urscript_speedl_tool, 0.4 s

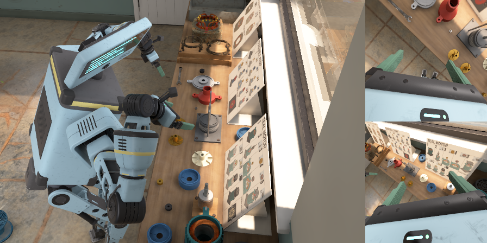R -12 872 961, 57 65 50, 60 9 -80, 110. L -127 1128 1602, 32 94 15, 42 0 -91, 110. Base. Camera 1360, 0 68 73, 100 0 0

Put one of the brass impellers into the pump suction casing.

speedl(in_tool([0.030, 0.131, 0.019, -0.42, -0.08, 0.26]), a=5) # right
rq_move(0) # right
speedl(in_tool([0.000, 0.000, 0.000, 0.00, 0.00, 0.00]), a=5) # left
rq_move(0) # left
set_base([0.000, 0.000, 0.000])
